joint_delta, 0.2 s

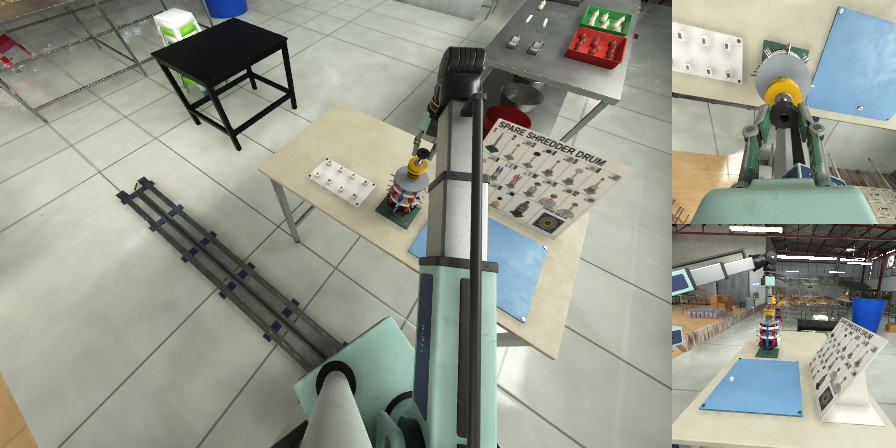R joints -51 109 129 129 -1 -109 -165, 481 525 307, 1 0 -100, 58 -81 1, 34. Torso joints 668. Base. Camera -10 226 783, 26 42 -87, 85 -53 0

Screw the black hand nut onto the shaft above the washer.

R502498501501507496500466 B500500500
